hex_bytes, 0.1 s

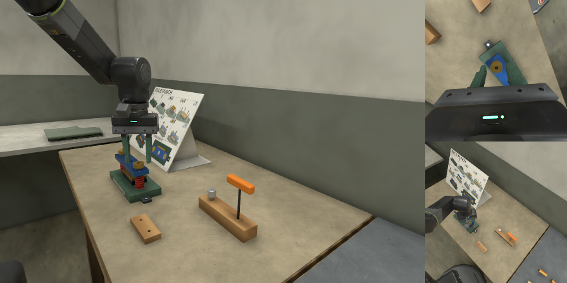R -196 231 623, 0 100 0, -100 0 -10, 44. Base. Camera 342, 1 28 96, 100 -2 0

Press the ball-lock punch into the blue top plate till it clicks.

85974A787800800800996800800800
